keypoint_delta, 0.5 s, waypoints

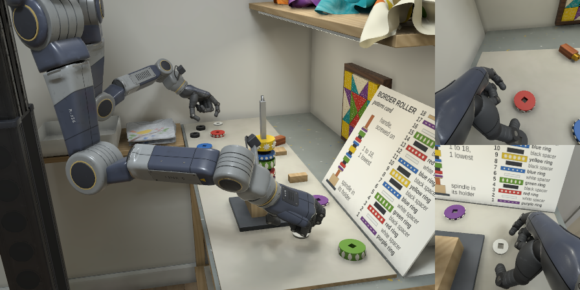R 140 499 825, 6 88 46, 99 0 -13, 39, tips 15 10 115, 15 83 116, 6 44 74, -10 40 66, -21 39 60. L -62 473 1541, 25 88 -40, -86 1 -51, 39, tips 15 -10 115, 15 -84 116, 7 -43 74, -10 -40 66, -21 -39 60. Base. Camera 544, -2 35 94, 100 5 0

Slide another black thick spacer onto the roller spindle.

R500500500t500500500i500500500m500500499r500500500l500500500 L454520560503499502494500499t500500500i500500500m500500500r500500499l500500500 B500500500
